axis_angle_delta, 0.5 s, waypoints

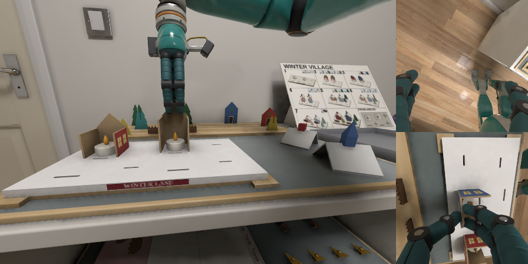R 434 -176 107, -10 5 -99, -89 45 11, 0, tips 0 -8 145, 12 8 146, -12 7 147. L 423 303 211, 0 0 -100, 0 -100 0, 126, tips 0 75 145, 12 -74 147, -12 -74 147. Base. Head -34 14. Camera 168 -53 126, 80 -55 -25, -57 -82 0

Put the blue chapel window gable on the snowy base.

right position: 0.0 0.0 -0.1; rotation: -0.48 0.79 -0.39 0.1; gripper: 1.3; thumb: 0.0 -0.7 0.0; index: 0.0 0.6 0.0; middle: 0.0 0.7 0.0
left position: 0.0 0.0 0.0
base: 0.0 0.0 0.0
